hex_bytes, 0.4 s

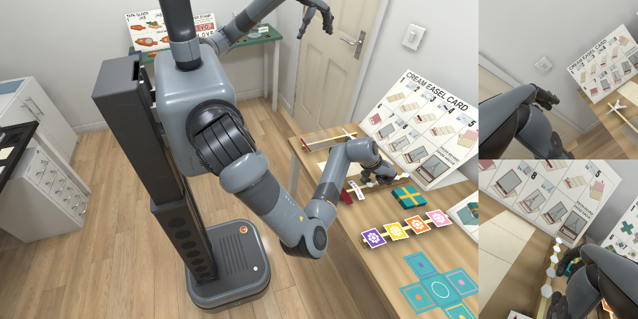R 440 721 548, 0 100 0, 100 0 7, 14, tips 17 25 107, 26 67 109, 6 44 75, -13 41 67. L 256 332 955, 0 100 0, -96 0 -26, 96, tips 17 13 122, 29 -106 123, 6 -107 125, -18 -107 121. Base. Camera 778, -6 72 69, 100 8 0

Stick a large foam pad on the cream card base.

8207EC850800800800DAE800800800800800800800800800800800800800800800800800800000800800800800800800800800800800800800800800800
